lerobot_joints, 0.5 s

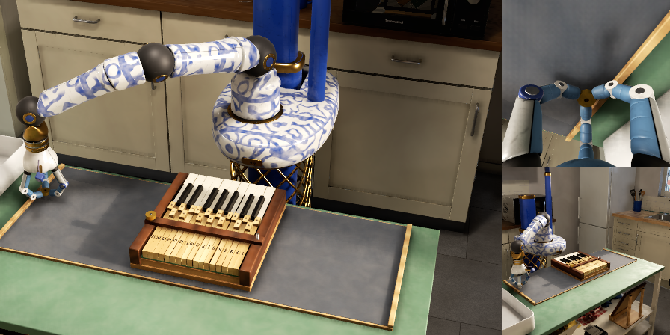R joints 29 72 -44 56 45 67 23, 471 -457 23, -1 0 -100, -1 -100 0, 20, tips 0 -18 131, 16 9 131, -15 9 131. Torso joints 518. Base. Camera 1909 507 1197, -80 -23 -55, -27 96 1
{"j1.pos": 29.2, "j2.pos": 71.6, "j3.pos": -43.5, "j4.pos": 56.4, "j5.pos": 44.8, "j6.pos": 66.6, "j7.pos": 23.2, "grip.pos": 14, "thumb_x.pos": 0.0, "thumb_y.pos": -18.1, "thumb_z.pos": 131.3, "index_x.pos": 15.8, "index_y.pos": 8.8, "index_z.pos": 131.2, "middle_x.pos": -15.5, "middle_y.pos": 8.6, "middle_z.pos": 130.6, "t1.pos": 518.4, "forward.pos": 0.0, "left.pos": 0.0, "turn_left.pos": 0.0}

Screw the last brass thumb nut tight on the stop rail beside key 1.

{"j1.pos": 29.0, "j2.pos": 69.8, "j3.pos": -44.0, "j4.pos": 56.5, "j5.pos": 43.9, "j6.pos": 68.3, "j7.pos": 23.5, "grip.pos": 4, "thumb_x.pos": 0.0, "thumb_y.pos": -13.6, "thumb_z.pos": 129.0, "index_x.pos": 8.3, "index_y.pos": 5.0, "index_z.pos": 127.1, "middle_x.pos": -9.2, "middle_y.pos": 5.6, "middle_z.pos": 126.8, "t1.pos": 518.4, "forward.pos": 0.0, "left.pos": 0.1, "turn_left.pos": 0.0}
